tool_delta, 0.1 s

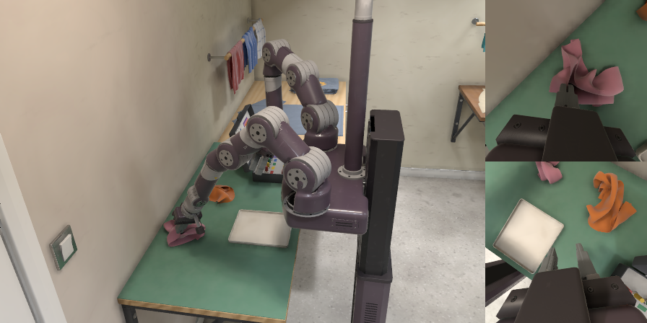R 6 867 1556, -39 89 -24, -50 1 86, 38. L -295 977 1322, -44 84 31, 85 28 44, 2. Base. Camera 1040, -3 47 88, 100 6 0

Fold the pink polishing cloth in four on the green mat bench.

R518484506504507492500 L503494472489497502498
